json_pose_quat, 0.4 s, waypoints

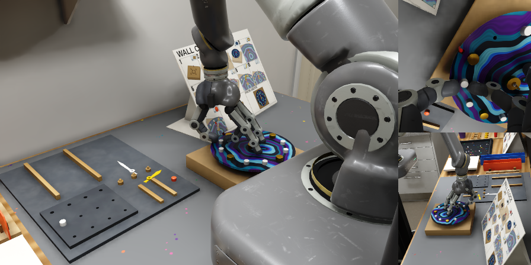R 544 -201 73, -7 -5 -100, -82 -56 9, 13, tips 0 -19 158, 30 103 172, 0 16 160, -30 103 172. Base. Camera -107 379 529, 71 -55 -44, -62 -79 -1
{"arm": {"position": [0.544, -0.201, 0.073], "rotation": [0.040, 0.883, -0.467, -0.020], "gripper": 0.013, "thumb": [0.000, -0.019, 0.158], "index": [0.030, 0.103, 0.172], "middle": [0.000, 0.016, 0.160], "ring": [-0.030, 0.103, 0.172]}, "base": [0.000, 0.000, 0.000]}

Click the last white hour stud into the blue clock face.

{"arm": {"position": [0.545, -0.198, 0.084], "gripper": 0.014, "thumb": [0.000, -0.020, 0.158], "index": [0.030, 0.124, 0.158], "middle": [0.000, 0.017, 0.160], "ring": [-0.030, 0.124, 0.158]}}
